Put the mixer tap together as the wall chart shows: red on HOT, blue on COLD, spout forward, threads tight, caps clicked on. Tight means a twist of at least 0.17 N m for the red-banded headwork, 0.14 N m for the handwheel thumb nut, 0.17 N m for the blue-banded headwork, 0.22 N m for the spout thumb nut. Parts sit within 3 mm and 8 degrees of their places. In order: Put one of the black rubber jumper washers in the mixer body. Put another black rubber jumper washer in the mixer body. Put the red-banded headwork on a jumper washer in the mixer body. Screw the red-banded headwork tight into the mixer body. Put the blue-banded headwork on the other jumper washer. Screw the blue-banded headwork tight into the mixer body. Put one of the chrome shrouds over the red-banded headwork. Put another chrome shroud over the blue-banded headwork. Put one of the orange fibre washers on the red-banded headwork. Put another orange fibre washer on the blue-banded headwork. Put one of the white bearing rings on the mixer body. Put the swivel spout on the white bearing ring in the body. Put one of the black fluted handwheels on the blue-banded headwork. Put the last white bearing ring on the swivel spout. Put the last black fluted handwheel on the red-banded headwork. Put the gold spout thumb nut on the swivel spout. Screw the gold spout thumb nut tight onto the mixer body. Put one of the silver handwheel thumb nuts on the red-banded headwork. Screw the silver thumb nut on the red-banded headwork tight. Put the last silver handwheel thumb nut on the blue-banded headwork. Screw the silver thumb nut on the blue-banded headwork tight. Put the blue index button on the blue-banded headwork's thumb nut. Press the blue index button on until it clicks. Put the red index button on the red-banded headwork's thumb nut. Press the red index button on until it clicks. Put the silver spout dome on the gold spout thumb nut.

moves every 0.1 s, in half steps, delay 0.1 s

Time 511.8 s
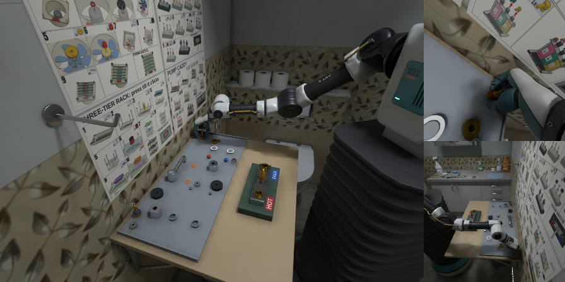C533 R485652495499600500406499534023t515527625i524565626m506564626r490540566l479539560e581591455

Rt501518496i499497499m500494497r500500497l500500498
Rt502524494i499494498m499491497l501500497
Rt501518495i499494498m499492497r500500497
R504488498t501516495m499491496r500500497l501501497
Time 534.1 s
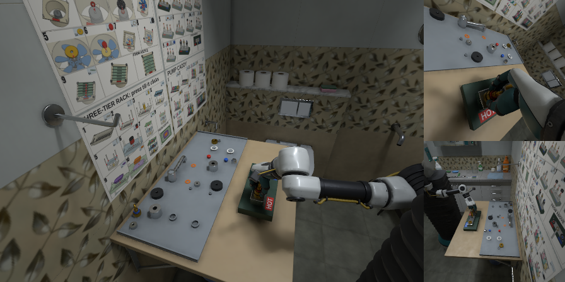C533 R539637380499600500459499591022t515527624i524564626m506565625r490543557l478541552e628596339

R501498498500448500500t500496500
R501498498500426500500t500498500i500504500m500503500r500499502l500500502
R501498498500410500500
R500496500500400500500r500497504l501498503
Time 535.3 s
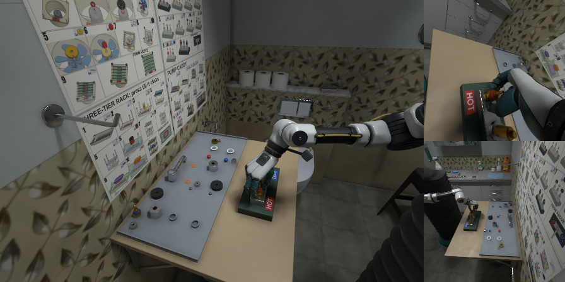C533 R539638380500600501420500440032t515523624i524570625m506570625r490541564l478540558e635581381

R498496499500394500500r500500502
R500496497500390500500
R501494496500408497500
R499494494498448496500l501500501
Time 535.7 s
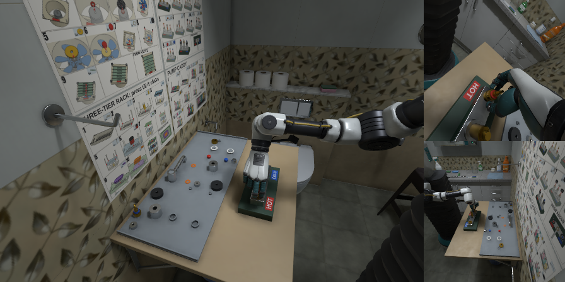C533 R539638381498600501482501402032t515523624i524570625m506570625r490541566l478539559e615581379

hold
hold
hold
R501496498500502500500t500504500i500495500m501495500
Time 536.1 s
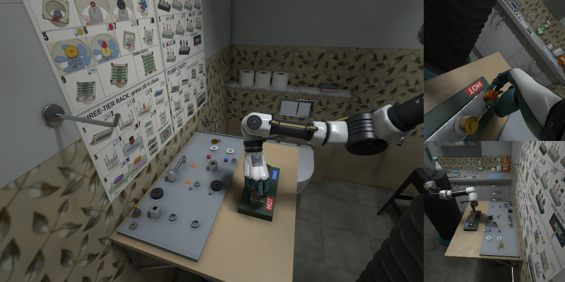C533 R539638380500600500505500400032t515523624i524570625m506570625r490541566l479539560e607580376

R501496498502506501500
R501496498502514501500t500504500i500495500m500495500
R501496498500526500500t500504500i500497500m500497500
R503498500500548500500t501500500i500499500m500499500
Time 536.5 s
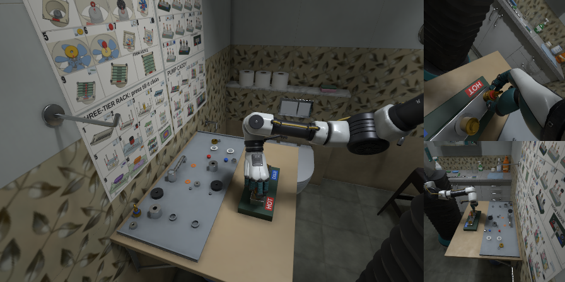C533 R539637380499600500500500400025t515526624i524565625m507566625r490541566l479539560e609581376

R502498497500570500500t501507498i499496499m500497499r500500498l500500499
R504498498500588500500t502515495i498492497m499493497r500500497l500500497
R501496498499598502500t502520494i498490497m499491496
R501496498499598502500m499490496r500500497l501500497
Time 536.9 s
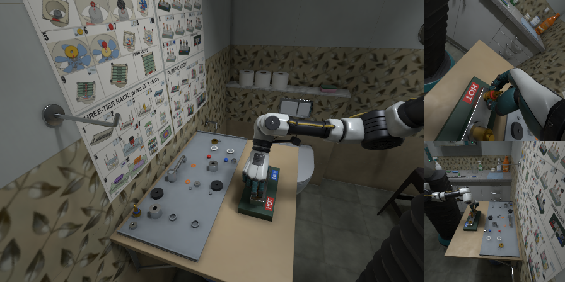C533 R539638381500600501454501411021t515528624i524564625m506565625r490541565l479539559e623581382

R500496497500594503500i499490497m500490496r500500497l501501497
R500496497500594503500
R500496497500594503500r499500497l500500498
R500496497502594501500t502516495i498491497r499500497l500500498
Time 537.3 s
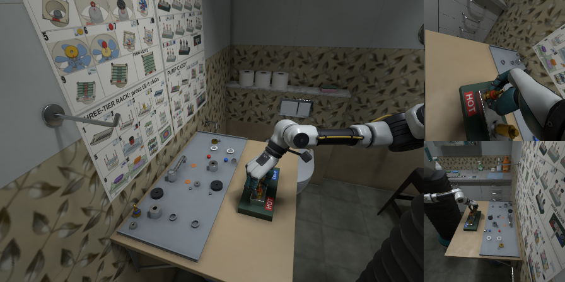C533 R539638381500600500407500462019t515530624i524563625m506564625r491541561l479540555e639583378

R500496497502596501500t502515496i498492498m500491497l500500498
R500496497500598500500r500501497l500501498
R500496497501602498500t501514496l500501498
R498496499501606498500t501513497i499492498m499492497
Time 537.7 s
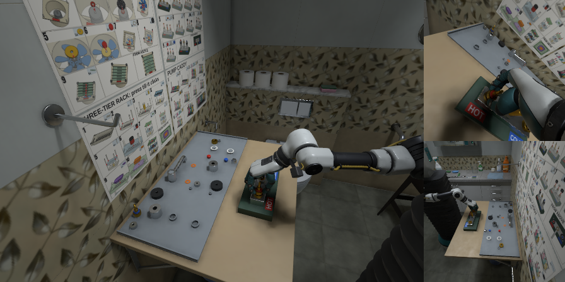C533 R539638380499600499405500531020t515529624i524564625m506564625r490541558l479540553e642592359

R500496497503608500500t501511497i499493498m499493497r500501499l500501499
R500496497503600500500t502510497i499494498
R500496497503560500500t502509498i499495499m500495498r500501499
R500496497501524498500t502508498i499496499r500501499
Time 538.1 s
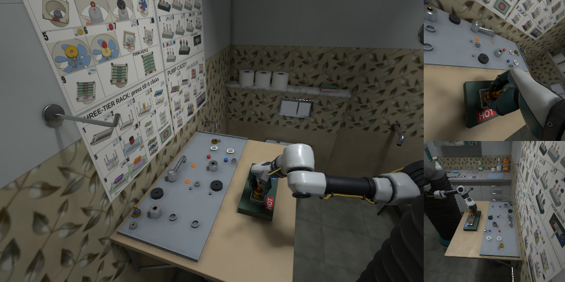C533 R539638380499600499452500588020t514529624i524563625m506564625r490542557l478541551e630596340

hold
R501496498501500498500t502505499i499497499m500496499
Rt501504499i499498499m500497499
R500496497500498500500t500501500i500499500m500499500
